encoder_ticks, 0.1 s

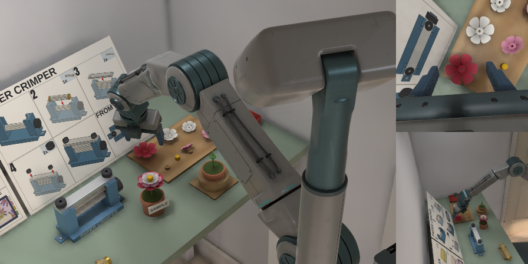R joints -3 54 -1 75 -25 39 -111, 744 -42 66, 26 -28 -93, -75 -66 -1, 80. Torso joints 519. Camera -467 574 1158, 66 -42 -62, -57 -82 -4
2018,2663,2033,2897,1760,2495,783,80,519

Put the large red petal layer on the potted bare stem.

2016,2667,2032,2895,1760,2493,785,80,519
